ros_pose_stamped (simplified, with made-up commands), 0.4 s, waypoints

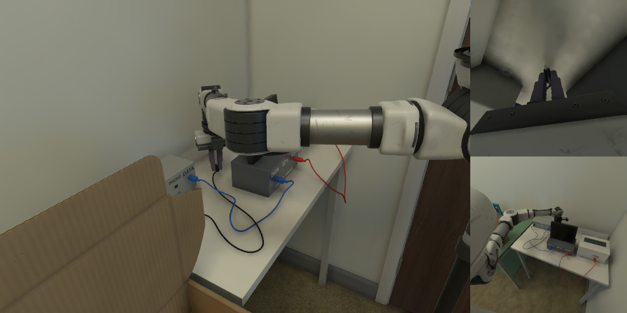R 801 -253 40, 1 0 -100, -82 -57 -1, 10. Base. Camera 456 534 520, 30 -83 -46, -95 -31 -4
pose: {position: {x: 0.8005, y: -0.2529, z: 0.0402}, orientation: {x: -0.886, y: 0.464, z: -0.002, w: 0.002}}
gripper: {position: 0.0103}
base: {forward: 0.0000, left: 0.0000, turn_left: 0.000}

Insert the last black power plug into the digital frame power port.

pose: {position: {x: 0.7727, y: -0.1574, z: 0.1246}, orientation: {x: -0.899, y: 0.439, z: 0.001, w: -0.002}}
gripper: {position: 0.0000}
